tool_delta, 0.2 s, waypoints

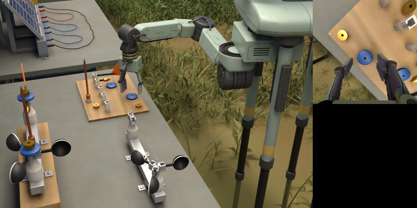R -112 815 1511, 0 100 0, -93 0 36, 64. Base. Camera 859, 0 51 86, 100 1 0

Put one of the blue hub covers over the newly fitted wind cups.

R501501510 B500500500
